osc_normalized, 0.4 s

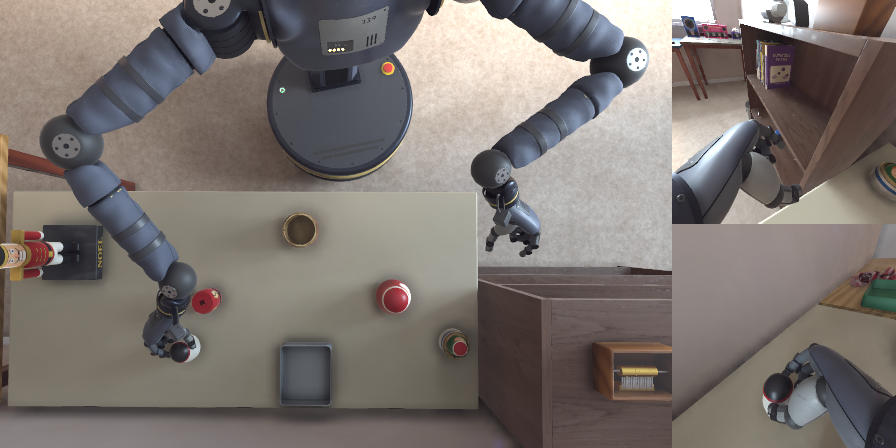R 658 -509 60, 66 12 -75, 17 -99 0, 27, tips 15 17 124, 14 74 125, 6 43 66, -9 41 58, -21 40 53. L 581 253 103, 62 -24 -75, -36 -93 0, 38, tips 15 -10 124, 15 -83 125, 6 -43 75, -10 -40 66, -21 -39 59. Base. Camera 483 -102 1088, -3 0 -100, 20 98 -1

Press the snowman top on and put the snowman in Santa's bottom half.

[0.084, 0.435, 0.163, -0.007, 0.000, 0.173, 0.75, 0.000, 0.000, 0.000, 0.000, 0.000, 0.000, 0.000, 0.007, -0.018, -0.006, 0.004, -0.002, -0.003, 0.008, -0.011, 0.000, 0.000, 0.000, 0.000, 0.000, 0.000, 0.20, 0.000, 0.000, 0.000, 0.000, 0.000, 0.000, 0.000, 0.000, 0.000, 0.000, 0.000, 0.000, 0.000, 0.000, 0.000, 0.000, 0.000, 0.000]
